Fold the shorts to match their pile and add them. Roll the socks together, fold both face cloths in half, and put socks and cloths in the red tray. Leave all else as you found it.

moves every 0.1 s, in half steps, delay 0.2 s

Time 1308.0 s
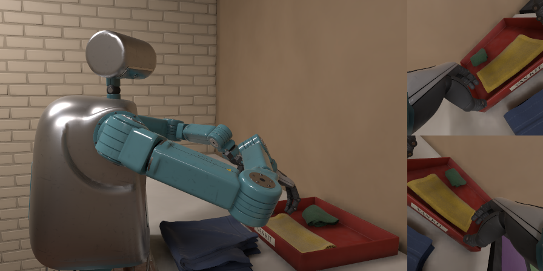C509 R552600497500600500595500531041t515519625i521575625m504575625e516564418 L534600551500600500405500468041t515481625i521425625m504426626e458552599

B473521500
B486511500
B498504500
B502504500
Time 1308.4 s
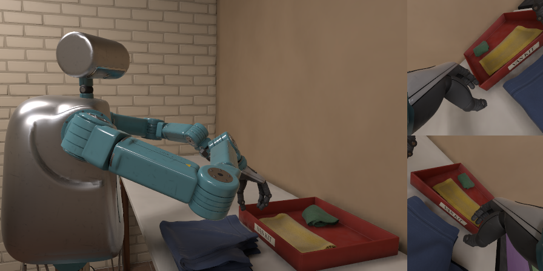C509 R533600503500600500595500531041t515519625i521575625m504575625e501564423 L515600557500600500405500468041t515481625i521425625m504426626e443552604

B502509500
B501516500
B500522500
B499528500
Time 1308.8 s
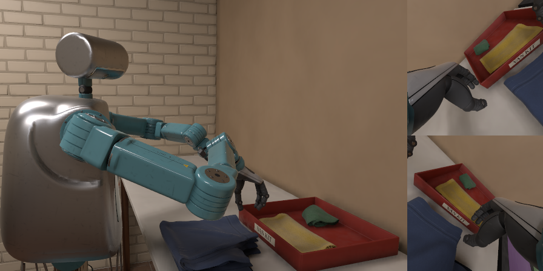C509 R533600506500600500595500531041t515519625i521575625m504575625e500564427 L516600560500600500405500468041t515481625i521425625m504426626e442552608

L500500502 B500533501
B500537501
B500541500
B500545500
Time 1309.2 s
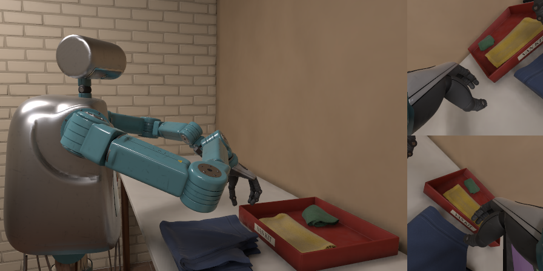C509 R528600521500600500595500531041t515519625i521575625m504575625e496564441 L510600575500600500405500468041t515481625i521425625m504426626e437552622

B500550501
B500554501
B501557500
B501560500
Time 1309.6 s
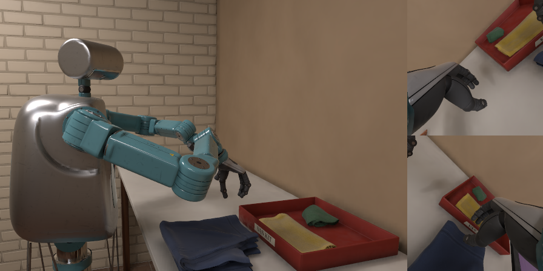C509 R522600539500600500595500532041t515519625i521575625m504575625e489564462 L504600593500600500405500468041t515481625i521425625m504426626e430552643

B500563501
B500565501
B501567501
B501569501
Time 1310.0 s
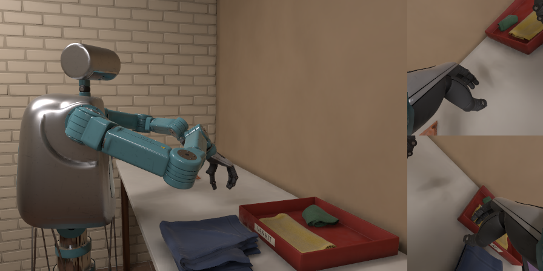C509 R513600565500600500595500532041t515519625i521575625m504575625e480564489 L495600619500600500405500468041t515481625i521425625m504426626e421552670

B500570501
B500571500
B501572500
B501572501
